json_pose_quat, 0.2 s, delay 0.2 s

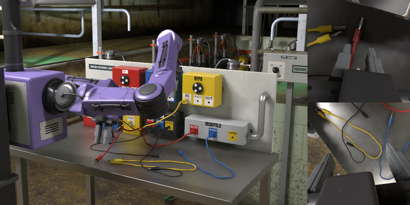R 398 -397 275, 8 20 -98, 94 -35 0, 94. L 326 -162 76, -30 -2 -95, -6 100 0, 30. Base. Camera -1008 -1205 610, 84 50 -22, 51 -86 0
{"right": {"position": [0.398, -0.397, 0.275], "rotation": [0.059, -0.816, -0.568, -0.088], "gripper": 0.094}, "left": {"position": [0.326, -0.162, 0.076], "rotation": [0.151, 0.031, -0.988, 0.005], "gripper": 0.030}, "base": [0.000, 0.000, 0.000]}

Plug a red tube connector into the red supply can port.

{"left": {"position": [0.305, -0.168, 0.028], "rotation": [0.180, -0.025, -0.983, -0.004]}}
